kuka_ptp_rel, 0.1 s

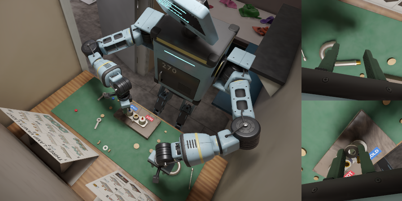R joints 81 44 -84 123 72 -91 115, 357 -166 138, 1 0 -100, -60 -80 -1, 27. L joints 110 30 -118 85 99 -67 -125, 522 186 143, 0 0 -100, 4 -100 0, 50. Torso joints 498. Base. Camera 785 244 1058, -51 -29 -81, -57 82 7

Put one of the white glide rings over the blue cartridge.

R: PTP_REL {A1 -0.17, A2 -0.31, A3 0.05, A4 1.77, A5 -0.08, A6 -0.64, A7 1.96}
R: GRIP(22.0)
